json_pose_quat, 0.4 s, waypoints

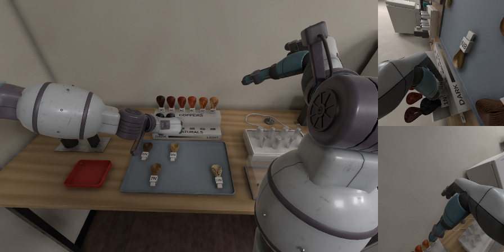R 672 24 402, 62 68 -39, 79 -52 33, 119, tips 21 -14 152, 30 130 154, 6 130 155. L 727 353 53, 69 37 -63, -48 88 -1, 8, tips 24 -39 153, 23 -79 155, 9 -56 79. Camera 226 35 540, 71 32 -63, 42 -91 0
{"right": {"position": [0.672, 0.024, 0.402], "rotation": [0.129, -0.688, -0.471, -0.536], "gripper": 0.119, "thumb": [0.021, -0.014, 0.152], "index": [0.030, 0.130, 0.154], "middle": [0.006, 0.130, 0.155]}, "left": {"position": [0.727, 0.353, 0.053], "rotation": [0.420, -0.226, 0.873, 0.101], "gripper": 0.008, "thumb": [0.024, -0.039, 0.153], "index": [0.023, -0.079, 0.155], "middle": [0.009, -0.056, 0.079]}}

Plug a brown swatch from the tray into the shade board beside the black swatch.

{"right": {"position": [0.673, 0.025, 0.402], "rotation": [0.127, -0.689, -0.470, -0.537]}, "left": {"position": [0.715, 0.342, 0.063], "rotation": [0.423, -0.224, 0.872, 0.101], "gripper": 0.020, "thumb": [0.021, -0.030, 0.154], "index": [0.022, -0.086, 0.154], "middle": [0.009, -0.055, 0.087]}}
